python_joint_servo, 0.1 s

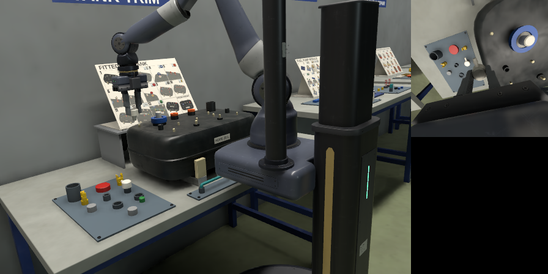R joints -32 33 80 0 67 32, 463 250 262, 0 1 -100, 0 -100 -1, 30. Torso joints 495. Base. Camera -521 791 447, 73 -64 -26, -67 -74 -7
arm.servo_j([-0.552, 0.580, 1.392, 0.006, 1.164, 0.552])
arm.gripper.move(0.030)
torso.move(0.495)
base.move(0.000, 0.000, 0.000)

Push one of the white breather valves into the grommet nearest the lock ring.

arm.servo_j([-0.444, 0.533, 1.412, 0.001, 1.195, 0.446])
arm.gripper.move(0.001)
